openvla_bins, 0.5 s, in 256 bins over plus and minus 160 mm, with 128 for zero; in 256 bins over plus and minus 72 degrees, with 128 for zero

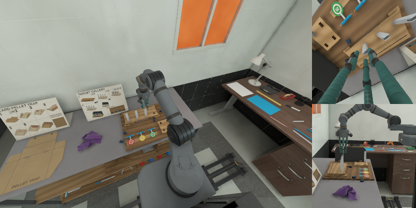R -100 26 986, 1 68 73, -91 31 -28, 33. Base. Camera 921, 0 -68 -73

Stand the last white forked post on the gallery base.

197 131 73 129 88 86 67 128 128 128
